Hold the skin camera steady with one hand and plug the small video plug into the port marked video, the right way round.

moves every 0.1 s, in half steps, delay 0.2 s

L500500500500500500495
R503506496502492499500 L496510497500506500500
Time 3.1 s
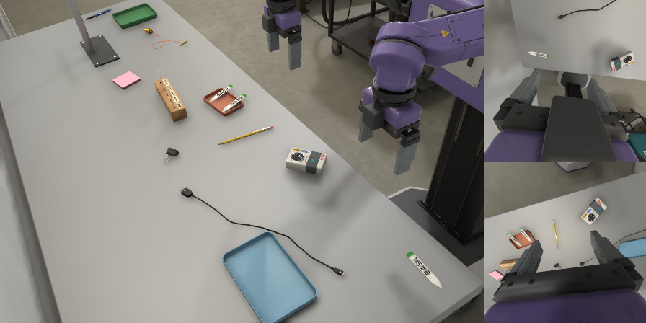C544 R516648491500600500544500410094e564586560 L556648399500600500456500590094e639587407

R507516492507478497500 L489524492500514500492
R515528484512460492500 L481546483500528500500
R517540476515446490500 L472564474500538500490
R521548470519436489500 L465580468500548500500
R521550470521432488497 L461586465500552500490
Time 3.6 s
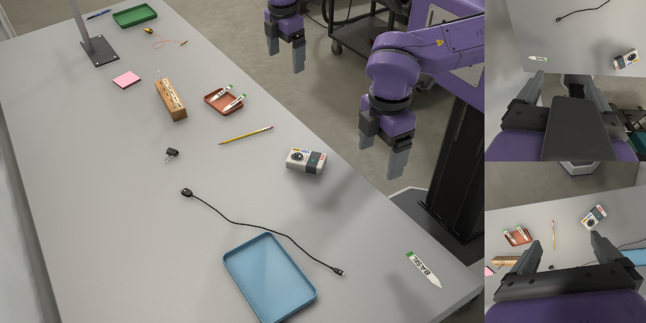C544 R518652489503600506560503420094e561588556 L553655397500600500468500595071e636591405

R523550469520430486500e470534448 L461590465500554500500
R522550472520430486500e471538449 L461590465501554502491
R522552472520430486500 L461592465499556503500
R522552472521430488500 L459592466499556503490
R519550471520430490500 L461592465498556501500e456572479
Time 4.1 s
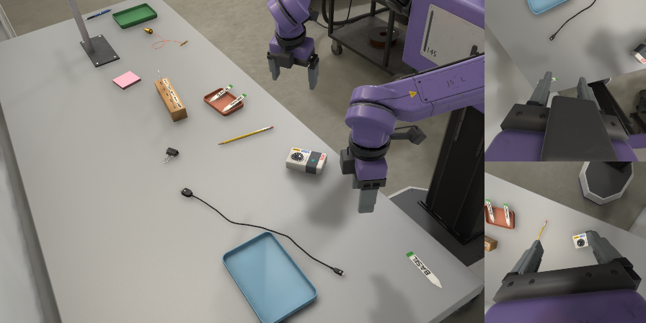C544 R522663483505597524592504462091e555595544 L545674390501600501508499600052e627603398

R518550469520428495500 L461592465498554501492
R517550470521428501500 L462590467498550501500
R516548468520430506500e497530453 L466590470499546503500
R513548467520430510500e499528456 L470586475501538502500
R513548467521430512500e499530461 L477582480501530502500
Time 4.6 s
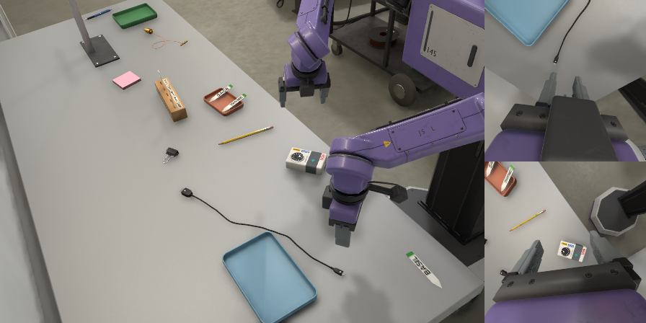C544 R526674476491592538599503515091e554601533 L537694382501600500545500589034e617618396

R512548465521428512500 L481570485498520501500
R512548465521430512500 L487556491498512501500
R511548463519430513500 L491536495498508501500
R513550463519430513500e497530470
R514560460518432514500e493538472
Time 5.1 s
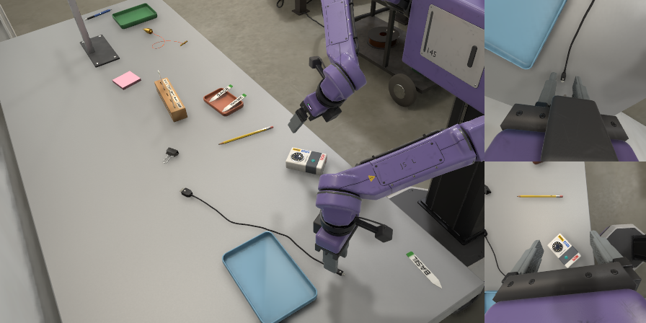C544 R528685469462583540577504564091e554608524 L533708379501600500559499581034e611629397

R514574460515436513500e492548469
R514578464511448510500e493548472
R511572472508462507500e495544476
R507552483503478505500
hold
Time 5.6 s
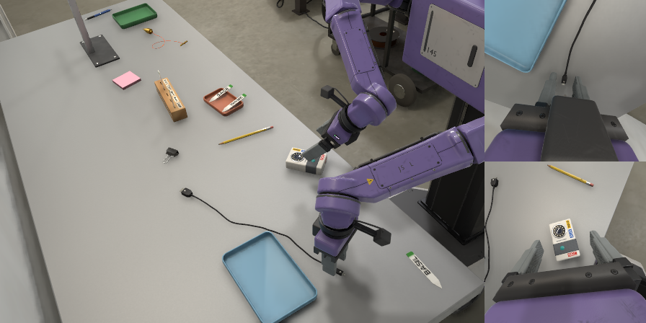C544 R531699461441575528542500591091e553617518 L533709379500600500559500580034e611629397

hold
R500502500500498500500
hold
hold
R500502500500500500493 L500502500500500500490
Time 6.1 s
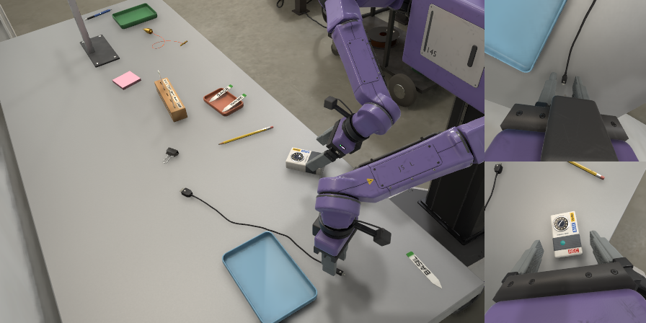C544 R531703459438574525538500593091e553619517 L533709379500600500559500580034e611629397

R499514503 L500516500
R497528504500500500492 L501532502501500502500
R497536504 L501538502
R498536501 L500530500
R500530500 L499518498
